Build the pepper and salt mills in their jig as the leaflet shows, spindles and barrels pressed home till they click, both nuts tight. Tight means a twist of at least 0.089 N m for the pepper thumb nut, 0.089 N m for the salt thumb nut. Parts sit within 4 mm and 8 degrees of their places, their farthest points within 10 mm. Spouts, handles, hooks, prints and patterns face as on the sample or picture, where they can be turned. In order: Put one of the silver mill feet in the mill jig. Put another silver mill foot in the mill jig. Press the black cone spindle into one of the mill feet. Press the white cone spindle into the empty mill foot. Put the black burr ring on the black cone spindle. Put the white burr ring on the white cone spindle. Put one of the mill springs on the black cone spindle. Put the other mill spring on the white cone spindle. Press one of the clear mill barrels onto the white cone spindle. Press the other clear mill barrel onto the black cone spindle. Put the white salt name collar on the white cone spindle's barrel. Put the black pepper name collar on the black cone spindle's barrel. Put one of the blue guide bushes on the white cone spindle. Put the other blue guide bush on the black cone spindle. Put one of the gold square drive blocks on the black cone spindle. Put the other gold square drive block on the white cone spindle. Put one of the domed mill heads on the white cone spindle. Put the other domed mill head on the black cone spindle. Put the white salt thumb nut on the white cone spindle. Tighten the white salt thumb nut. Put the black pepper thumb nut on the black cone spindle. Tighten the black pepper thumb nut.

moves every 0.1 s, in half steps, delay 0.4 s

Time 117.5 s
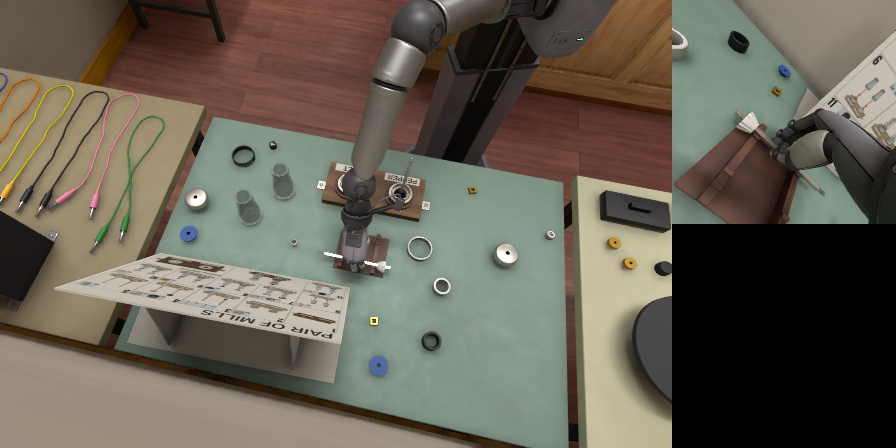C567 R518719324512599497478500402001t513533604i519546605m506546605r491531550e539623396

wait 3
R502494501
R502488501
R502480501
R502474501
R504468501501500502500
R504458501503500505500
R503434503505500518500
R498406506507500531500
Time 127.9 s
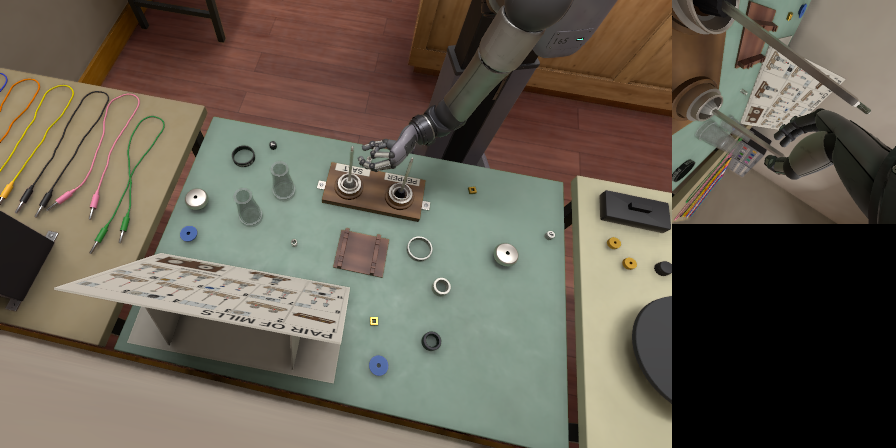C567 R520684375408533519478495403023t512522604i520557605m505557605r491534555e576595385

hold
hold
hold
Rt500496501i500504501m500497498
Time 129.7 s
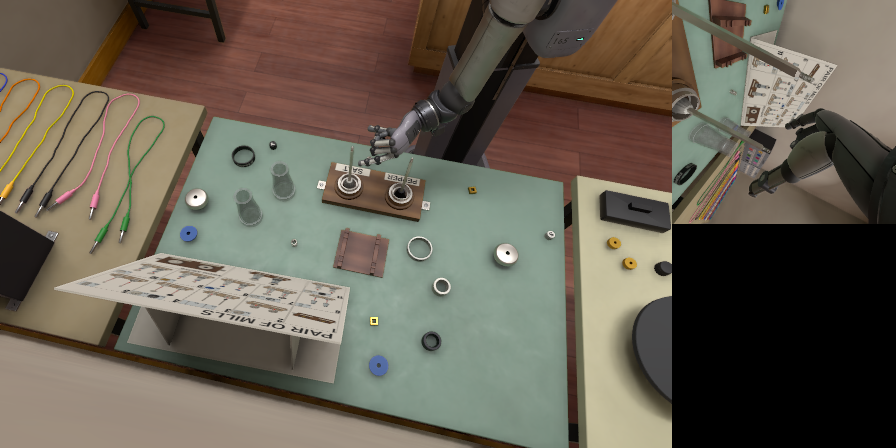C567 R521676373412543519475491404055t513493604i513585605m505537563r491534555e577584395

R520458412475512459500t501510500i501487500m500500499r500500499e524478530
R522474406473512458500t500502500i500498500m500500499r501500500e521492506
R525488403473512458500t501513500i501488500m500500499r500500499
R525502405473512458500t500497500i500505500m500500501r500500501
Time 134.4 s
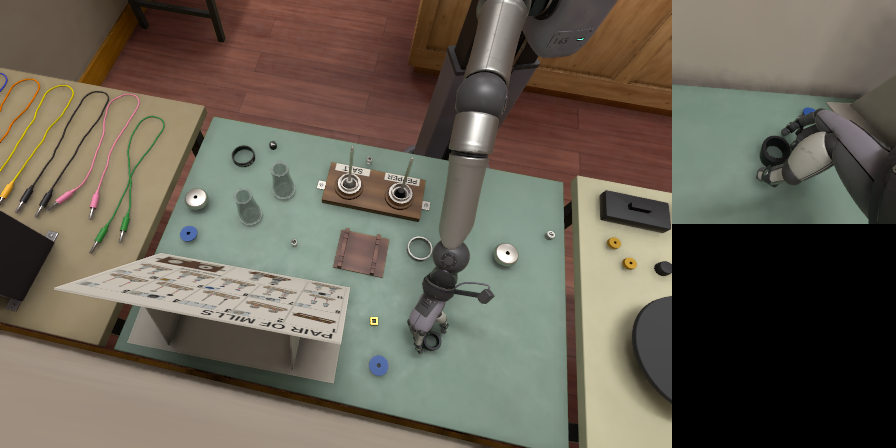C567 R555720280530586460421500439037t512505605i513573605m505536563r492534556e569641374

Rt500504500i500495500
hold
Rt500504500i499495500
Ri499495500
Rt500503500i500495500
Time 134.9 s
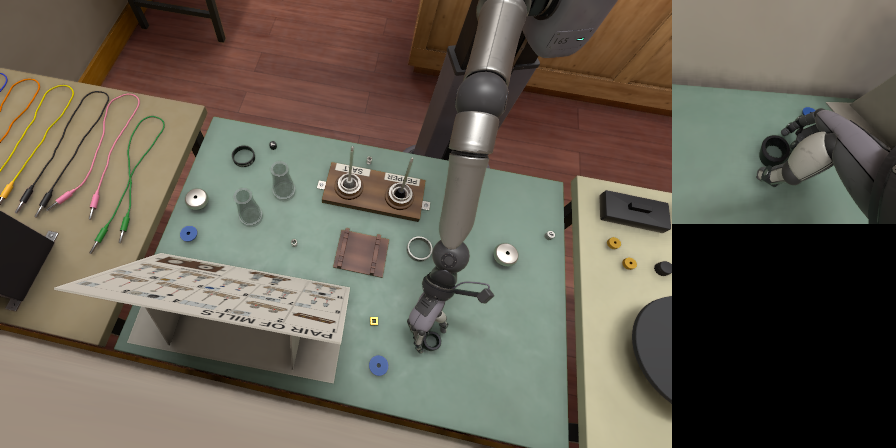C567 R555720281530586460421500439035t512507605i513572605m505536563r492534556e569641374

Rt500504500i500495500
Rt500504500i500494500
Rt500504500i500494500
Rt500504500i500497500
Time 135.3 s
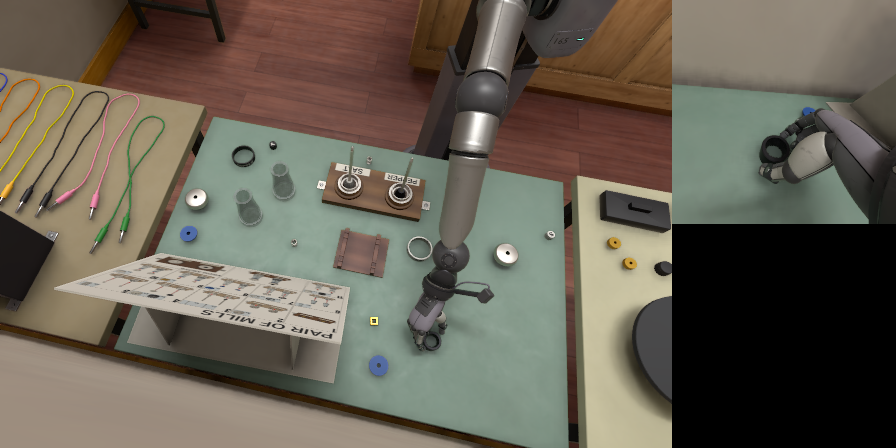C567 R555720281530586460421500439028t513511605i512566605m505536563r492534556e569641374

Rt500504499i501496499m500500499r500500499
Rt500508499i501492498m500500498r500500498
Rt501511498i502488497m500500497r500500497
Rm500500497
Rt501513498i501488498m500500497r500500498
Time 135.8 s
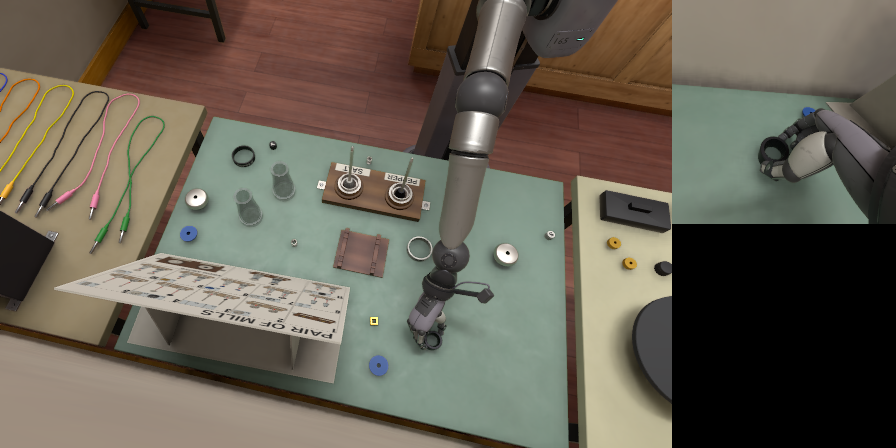C567 R555720281530586460421500439023t513513605i512561606m505536563r492534556e569641374

Rt501512498m500500497r500500498
Rr500500498
Rm500500497r500500498
hold
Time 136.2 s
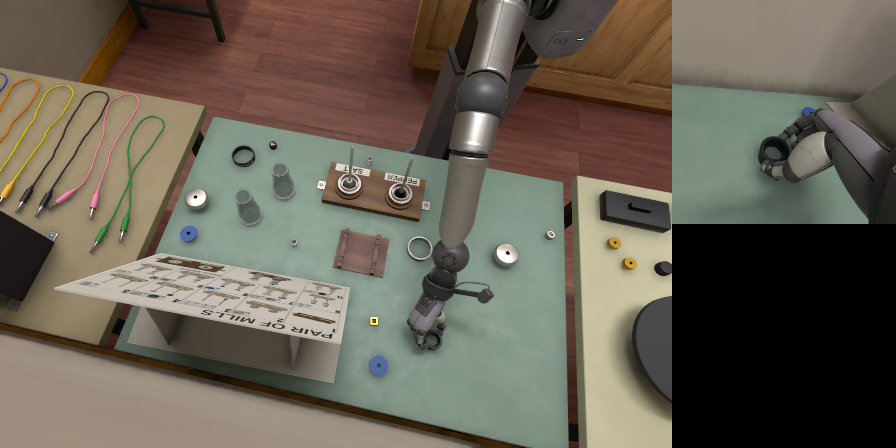C567 R555720281530586460421500439021t513514604i513560605m505537560r492534553e569641374

Rr500498499
hold
hold
Rr500499500
Rr500499501
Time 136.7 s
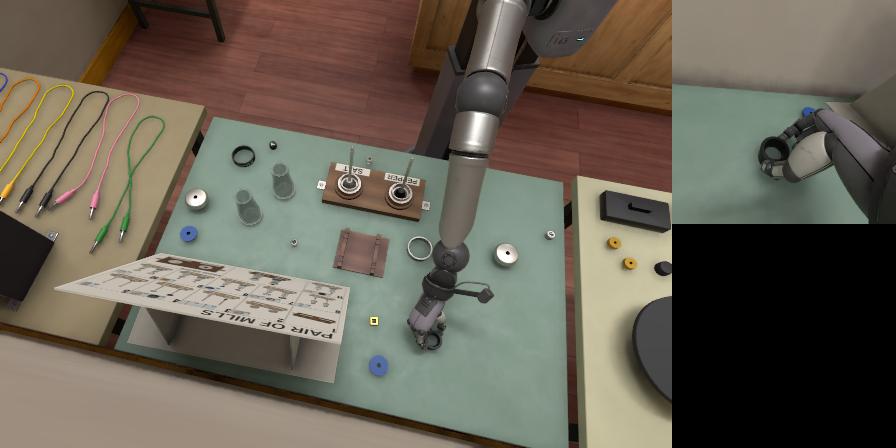C567 R555720281530586460421500439021t513515604i512560606m505537555r492534550e569641374

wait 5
R503472503500498500500
R506446506500496500500
R516416517500490500500
R527406529500484500500
R525426528500484500500
R516456522
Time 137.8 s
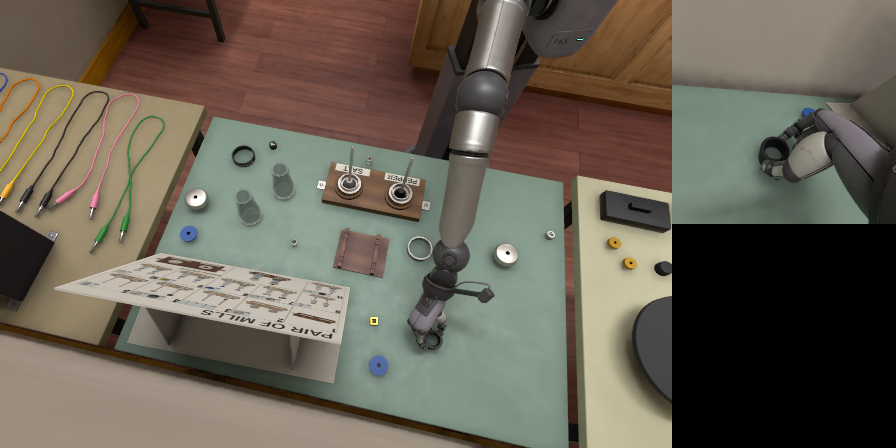C567 R555719281531586460421500439021t513515604i512560606m505537555r492531551e569640374

hold
hold
hold
hold
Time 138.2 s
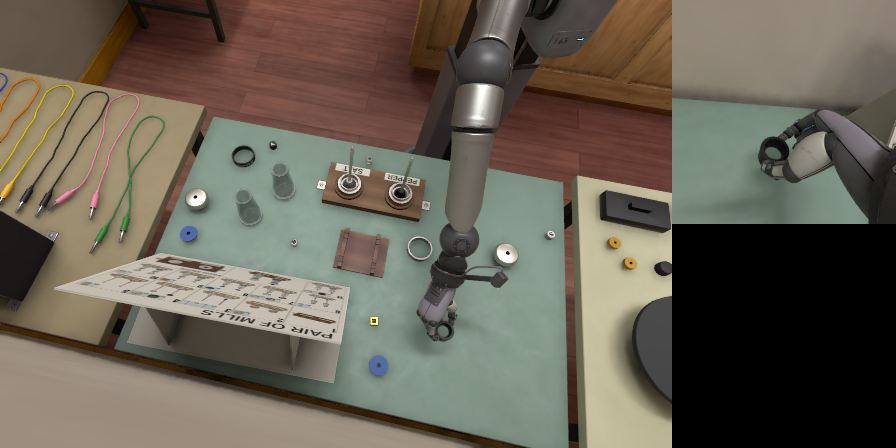C567 R558706284533586462425500433021t513515604i512560606m505537555r492531551e565626376

R520462523500488500500
R539428543500476500500
R554400562500464500500
R561394575500458500500
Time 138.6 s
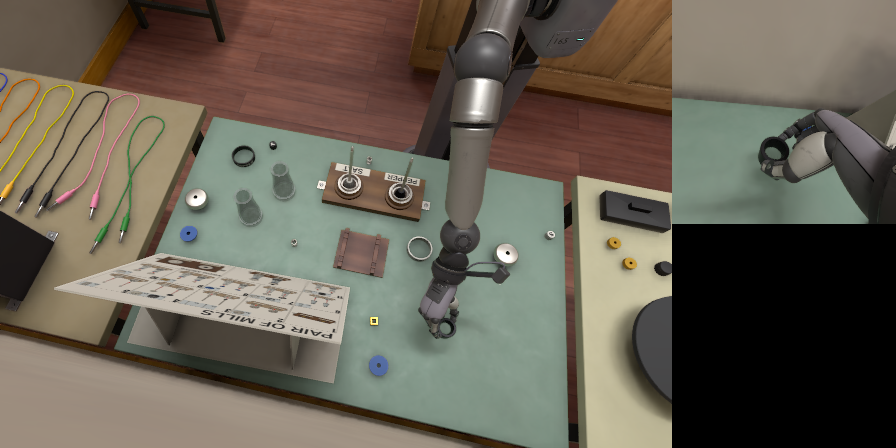C567 R559705284534587463426500432021t513515604i512560606m505537555r492531551e564623377

R564396580500456500500
R567402583501454498500
R566410585501456498500
R562420584502460501500
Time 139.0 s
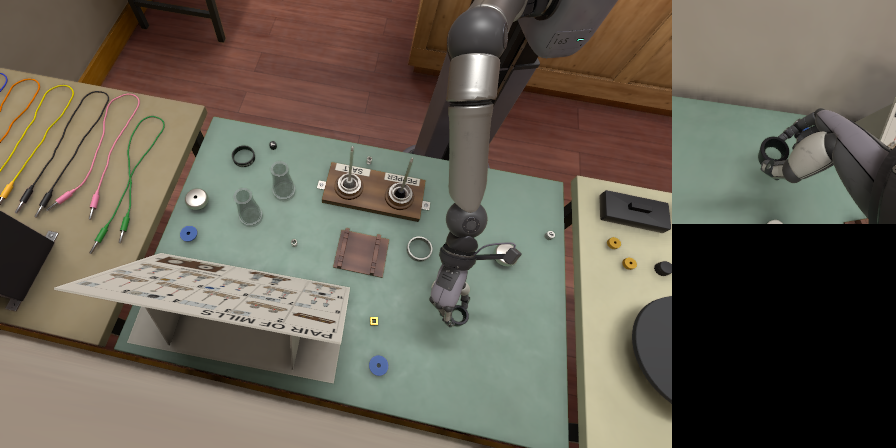C567 R564695291538587467435500424021t513515604i512560606m505537555r492531551e559615382

R552436570502468501500
R539454556502476501500
R525474535
hold
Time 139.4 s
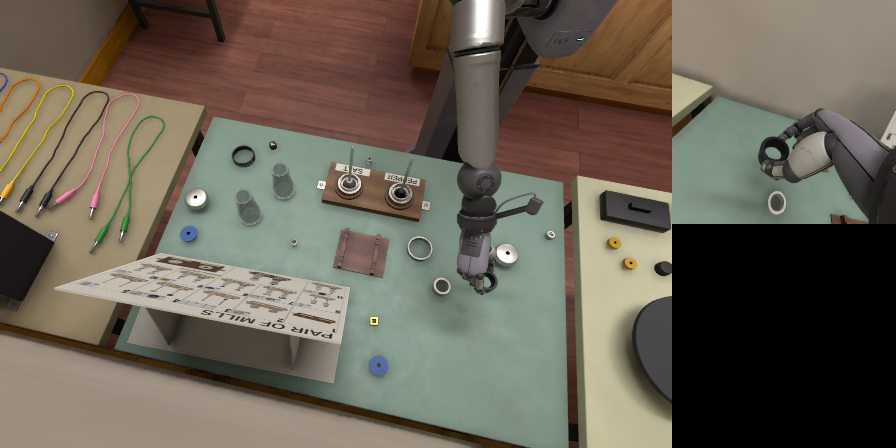C567 R575680303545586477456500410021t513515604i512560606m505537555r492531551e556599392

hold
hold
hold
hold
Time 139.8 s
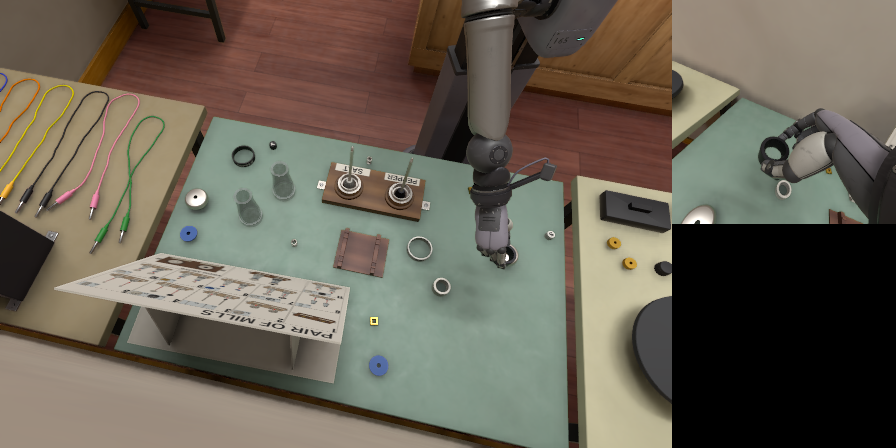C567 R581673312547587484467500406021t513515604i512560606m505537555r492531551e558590399

hold
R504498499
hold
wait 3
B500500499
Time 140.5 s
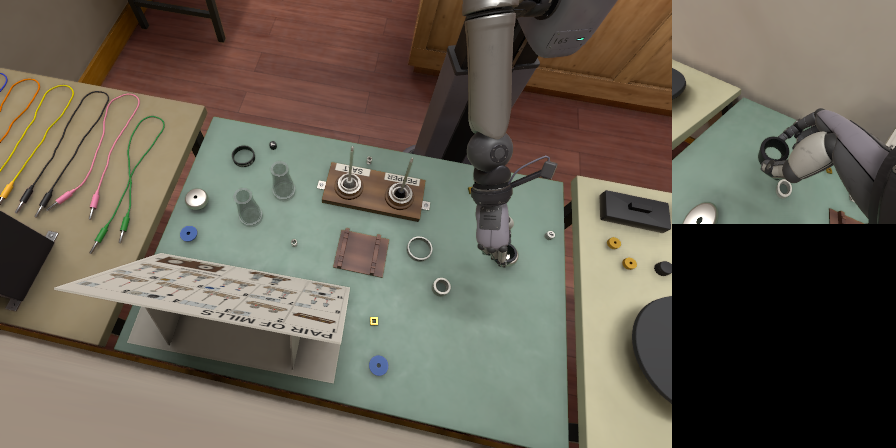C567 R581673312548587484468501405021t513515604i512560606m505537555r492531551e559589400

B497498491
B493495475
B487492458
R496494507498500499500 B483490444
B479488435
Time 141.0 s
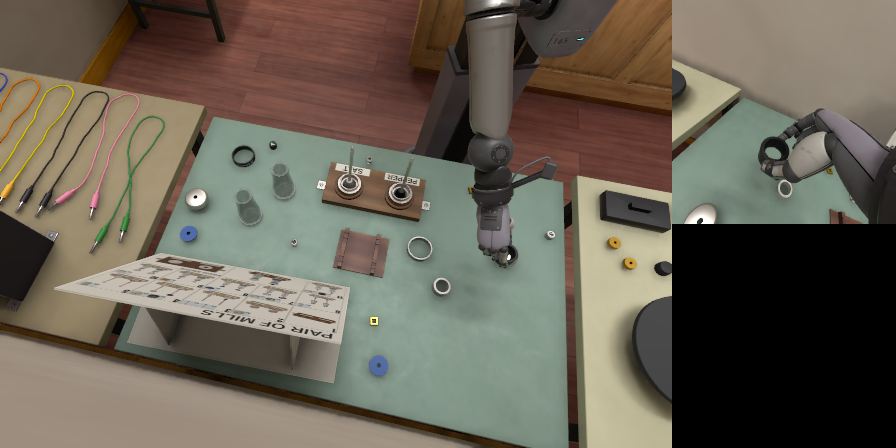C567 R581673312548587484468501405021t513515604i512560606m505537555r492531551e559589399

B479487432
B479488434
B482489441
B486491453
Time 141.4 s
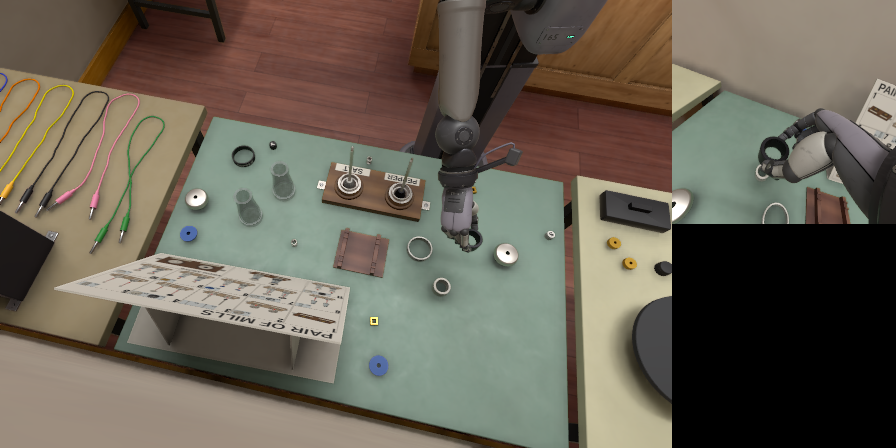C567 R562673322546587479458501409021t513515604i512560606m505537555r492531551e549589412

B491494469
B496498486
hold
hold
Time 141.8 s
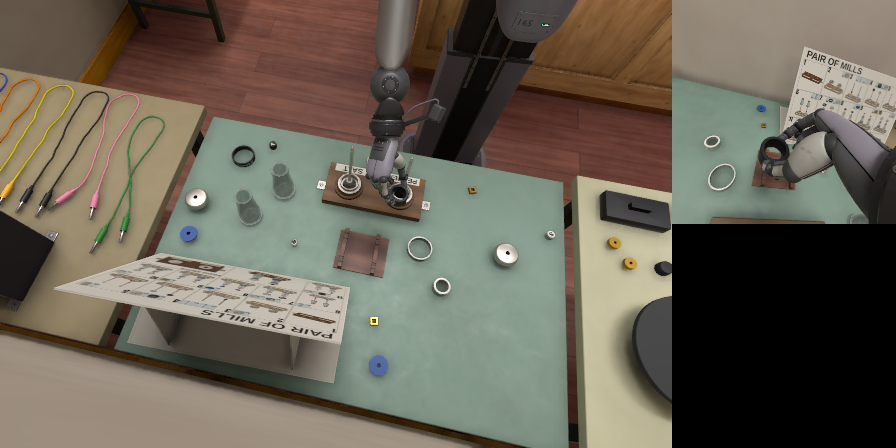C567 R530672346541586471441500419021t513515604i512560606m505537555r492531551e535589436

hold
hold
R501498504
hold
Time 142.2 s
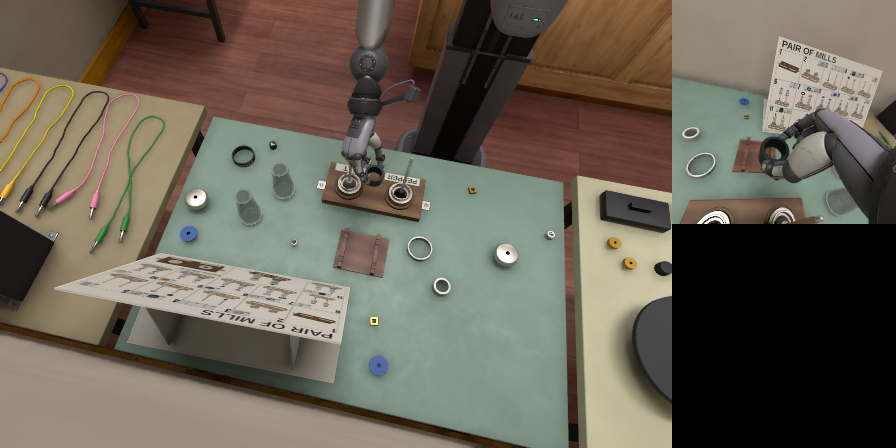C567 R522672354539586468437500422021t513515604i512560606m505537555r492531551e532589444

hold
hold
hold
R517490512500494500500
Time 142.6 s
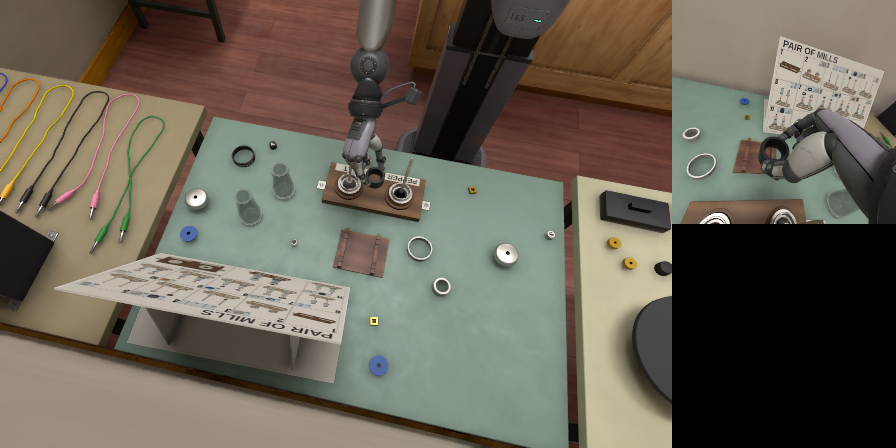C567 R522672354539586468437500422021t513515604i512560606m505537555r492531551e532589443

R535480521500490500500
R560472537500484500500
R577470549500480500500
R586478555500484500500
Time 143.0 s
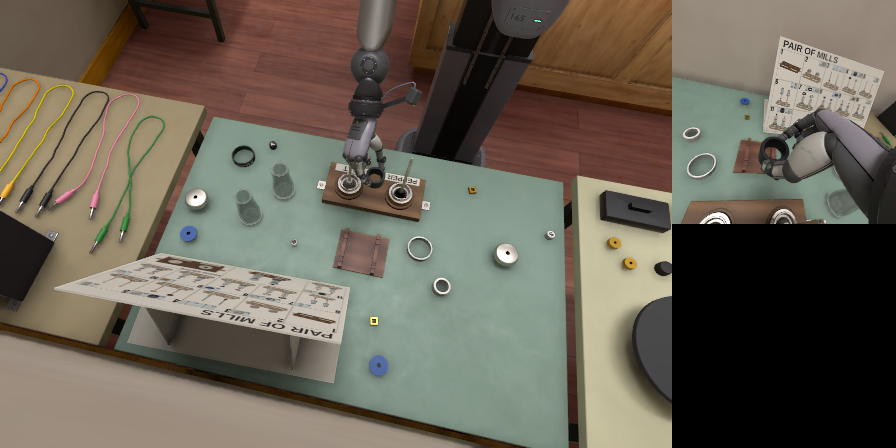C567 R523672354539586468437500422021t513515604i512560606m505537555r492531551e531589444

R586488555
R572498545
R555504533500498500500
R533504521
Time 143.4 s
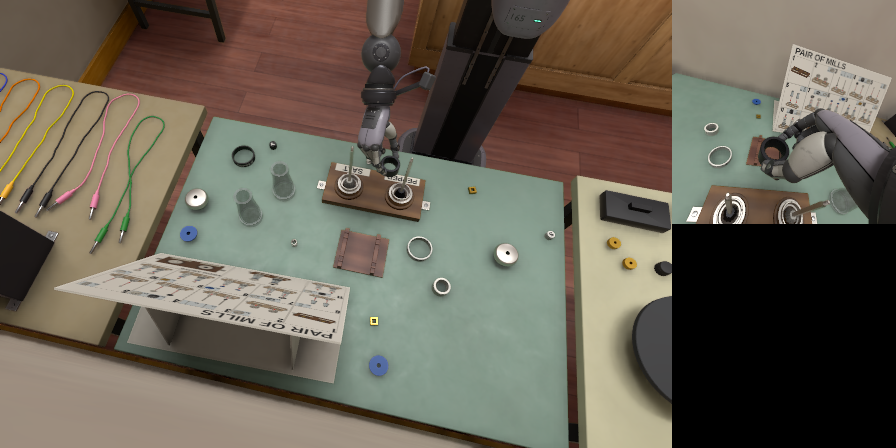C567 R532669359542586472444500417021t513515604i512560606m505537555r492531551e532586448

hold
hold
hold
hold
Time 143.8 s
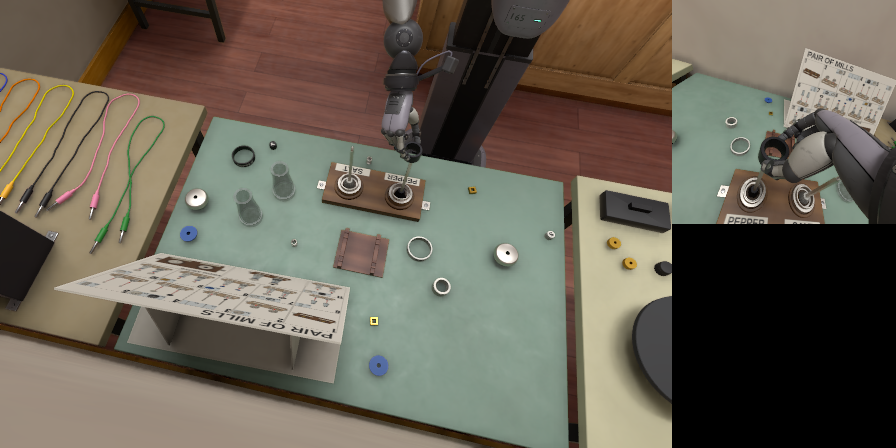C567 R542668366542586473446500416021t513515604i512560606m505537555r492531551e530586457

R501506498
R497512497
R497516497
R498516499
R502518501
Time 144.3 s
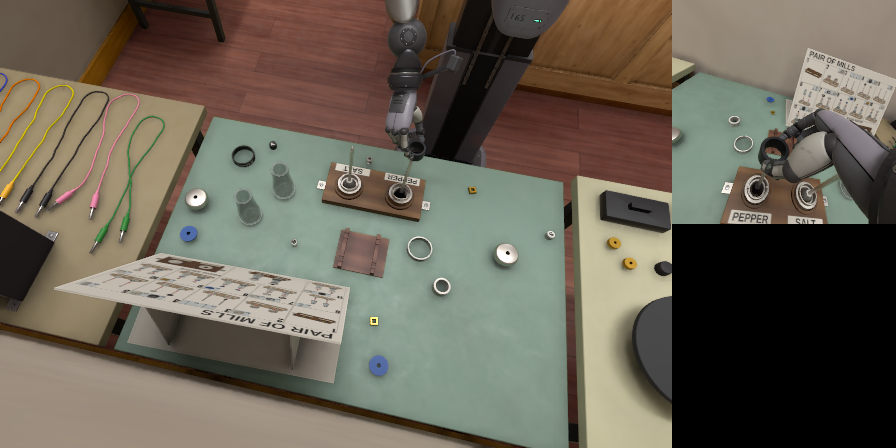C567 R544669367542586473446500416021t513515604i512560606m505537555r492531551e529586458

R502522501
R504530501
R502540501
R502560499
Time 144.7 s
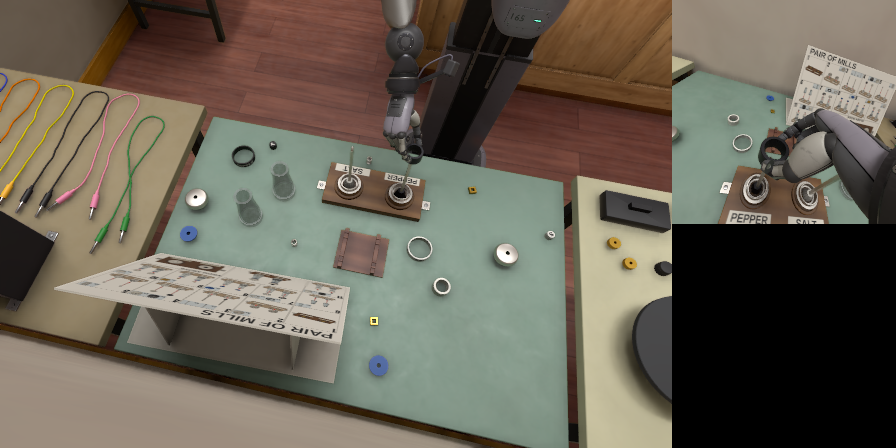C567 R543671367542586473446500416021t513515604i512560606m505537555r492531551e526589457

R502580501
R502600501
R502610501
R500616500
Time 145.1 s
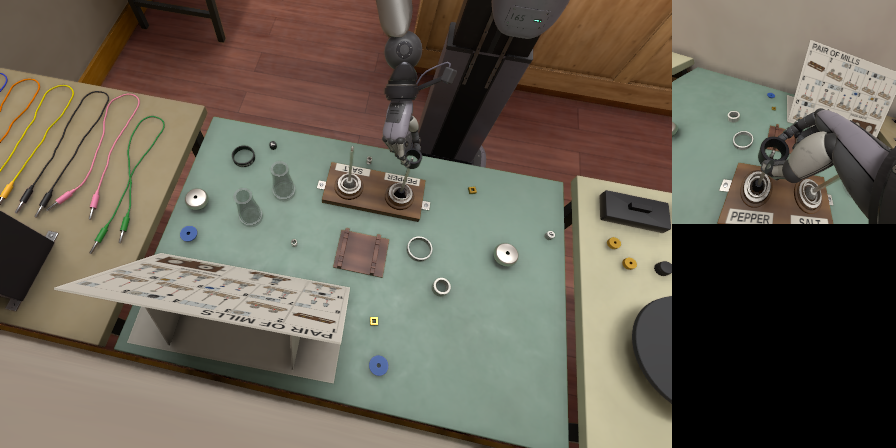C567 R543676367542586473446500416021t513515604i512560606m505537555r492531551e522594457

R502614501
R499598502
R501578502
R501552502
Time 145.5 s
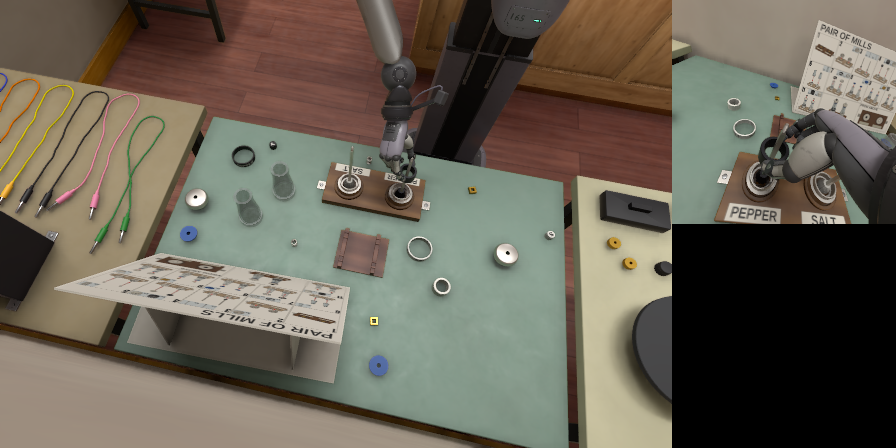C567 R543692367543586473446500416021t513515604i512560606m505537555r492531551e514609455

R501534502
R502518501
hold
R502502501
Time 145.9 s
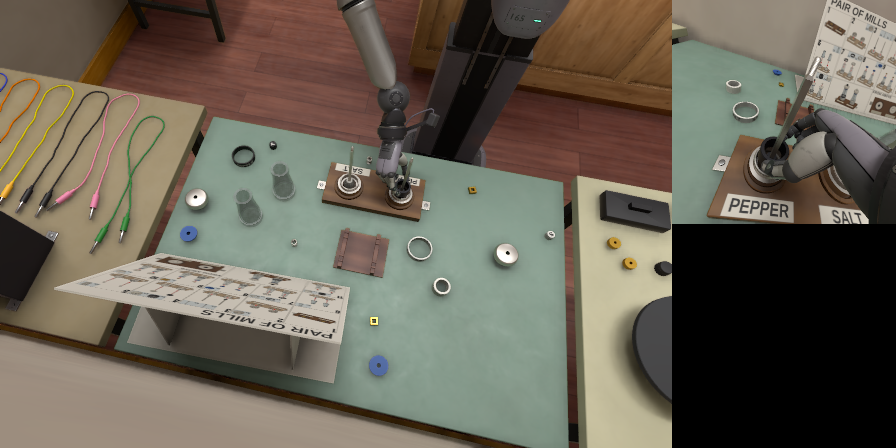C567 R543708367542586473446500416021t513515604i512560606m505537555r492531551e511623451

hold
hold
Rt500509499i501491499r500499500
Rt500503500i500497500
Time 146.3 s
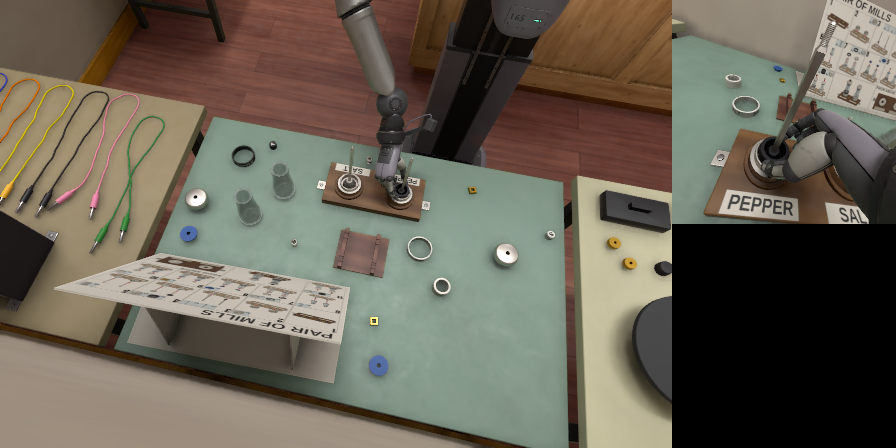C567 R543711367542586473446500416021t513515604i512560606m505537555r492531551e510627450

Rt500499500i500501500r500501500
Rt500498500i500502500r500501500
Rt500497500i500503500
Rt500496500i500504500
Rt499488500i500513499m500500503r500501502
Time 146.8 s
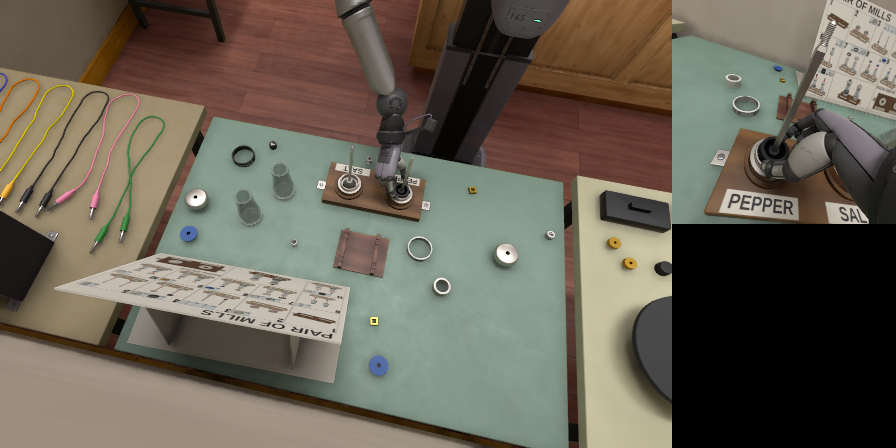C567 R543711367542586473446500416022t513514605i512561606m505537555r492531551e510627450

Ri500511499m500500505r500501503
Rt500495500i501507500m500500505r500502503
Rt500501500i500501500m500500504r500501503
Ri500499500m500500503r500501502
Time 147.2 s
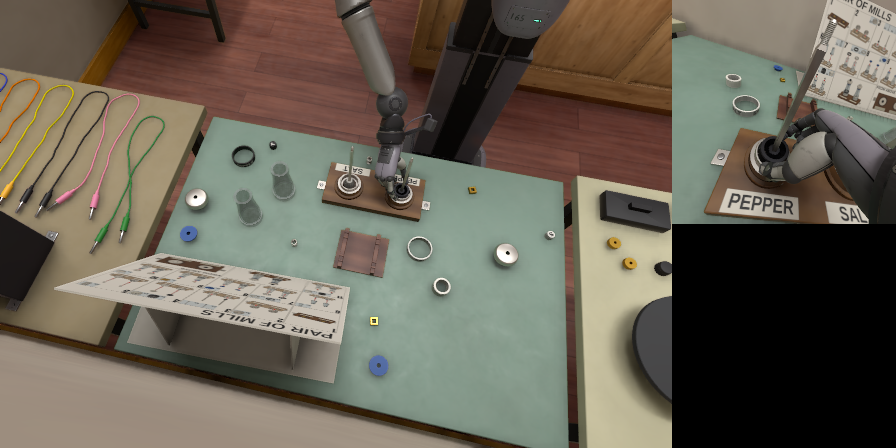C567 R543711367542586473446500416027t513511605i512565606m505537555r492532551e510627450

hold
hold
R491474508e495490524
R478450512
R462420507500498500500
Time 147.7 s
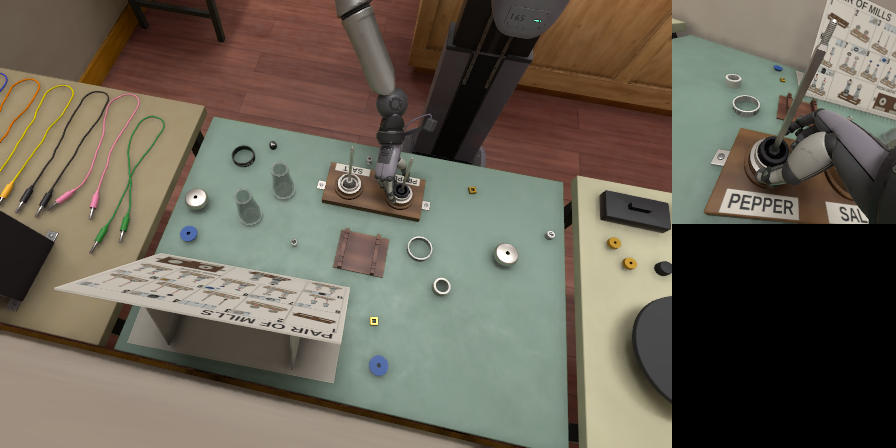C567 R543711367542586473446500416038t513505605i512573605m505536562r492533555e510627450

R451406496
R448406465500496500500
R449416432499494502500
R462434399499492502500
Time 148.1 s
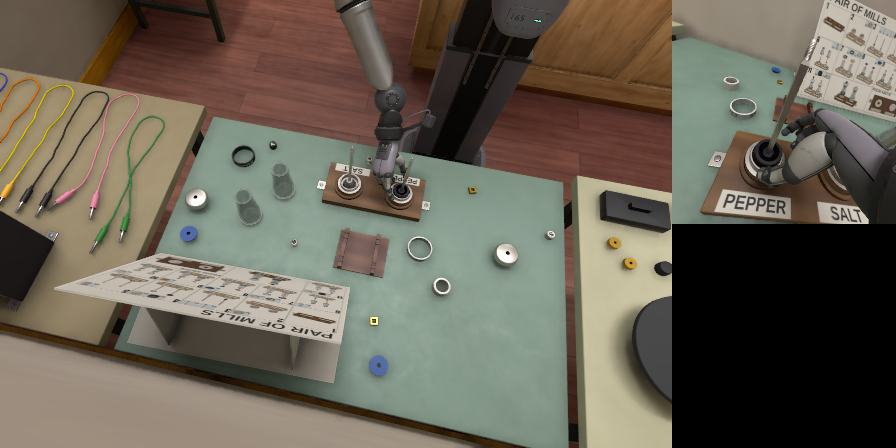C567 R541707368542586473446500416037t513505605i512573605m505536562r492534555e510625453

R480454373499490502500
R505478359500488500500
R532500355500488500500
R556522364500488500500
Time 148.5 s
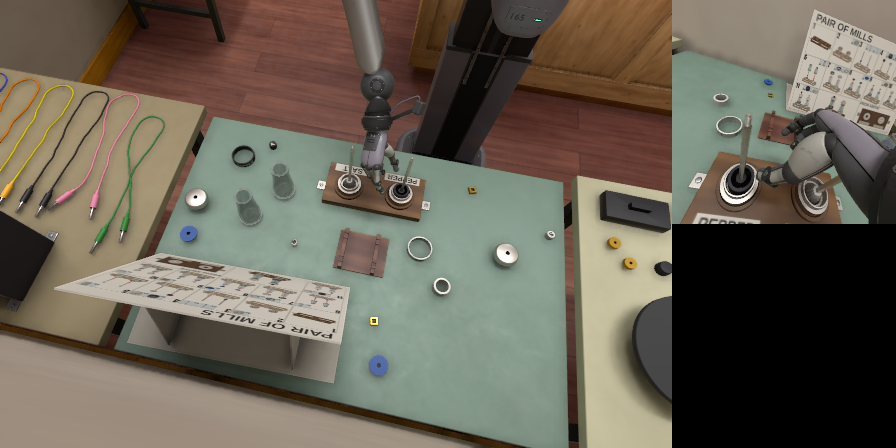C567 R532693362543586474448500414037t513505605i512573605m505536562r492534555e513612453

R576540375500488500500
R589558391500488500500
R598568404500490500500
R598578417499492502500
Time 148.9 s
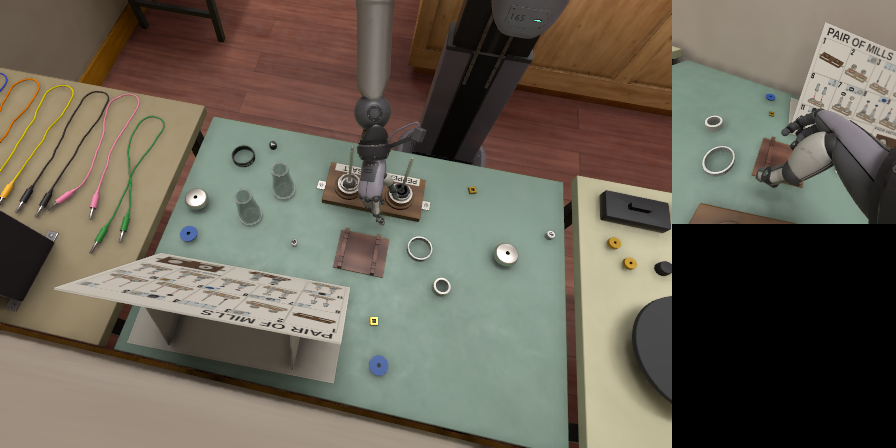C567 R532690340544587477454500411037t513505605i512573605m505536562r492534555e526606432

R593580428498494501500
R574570443
R553554457
R531532474
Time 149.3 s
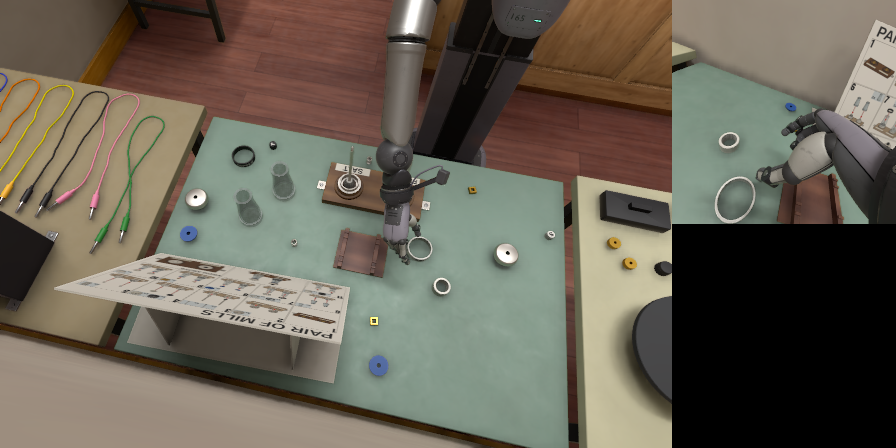C567 R546699323546587481460501408037t513505605i512573605m505536562r492534555e540615414

R516516488500500500500
hold
hold
hold
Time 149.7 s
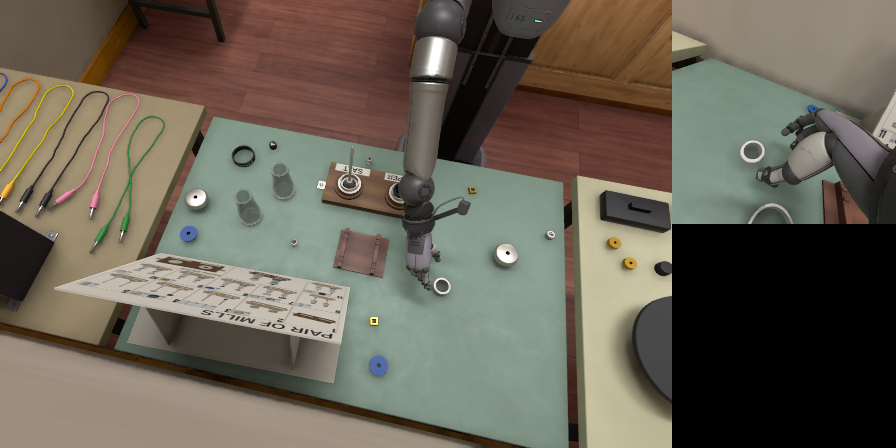C567 R557709313546587481462500408037t513505605i512573605m505536562r492534555e551629405

hold
hold
hold
R501496502
hold
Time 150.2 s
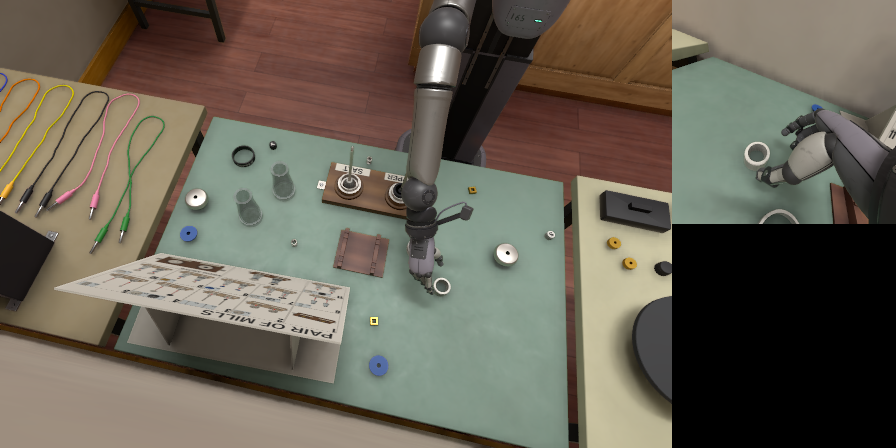C567 R558711312546587481462500407037t513505605i512573605m505536562r492534555e553632404

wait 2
R511514497
R521532494
R528544492
R528546490
R523538492
R518528495
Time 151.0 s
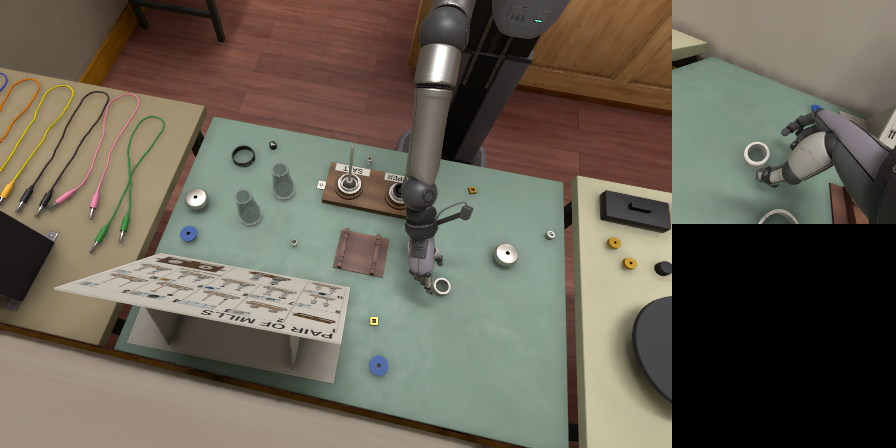C567 R558711312546587481462500408037t513505605i512573605m505536562r492534555e553633404

R513516498
hold
hold
hold
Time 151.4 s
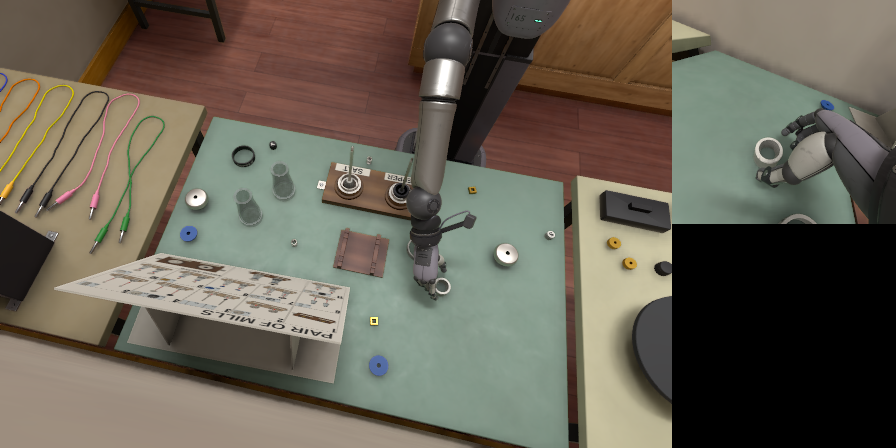C567 R562718311546587482462500407037t513505605i512573605m505536562r492534555e557640403

hold
Rt500503500i500495500
hold
Ri500495500
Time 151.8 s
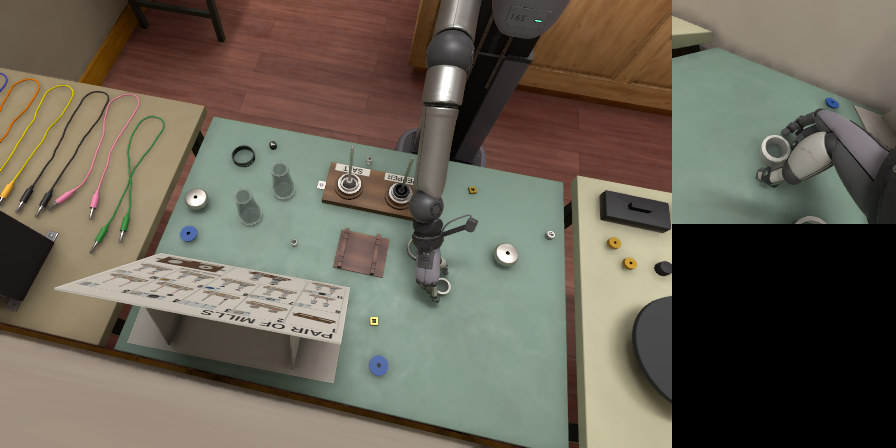C567 R564721310546587481462500408037t513505605i512573605m505536562r492534555e559643403

Rt500503500i500495500
Rt500503500i500495500
Rt500503500i500495500
Rt500504500i500495500
Rt500504500i500495500
